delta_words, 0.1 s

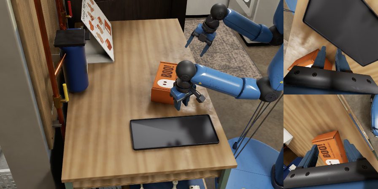R 269 869 1370, -36 93 9, 85 36 -37, 74. L 178 931 1036, 3 97 24, -84 16 -53, 30. Base. Camera 1822, 1 65 76, 100 -1 0

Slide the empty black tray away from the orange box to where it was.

R left 1 L right 55 down 15 near 15 tipnear 5 cw 10 tipleft 3 B500500500
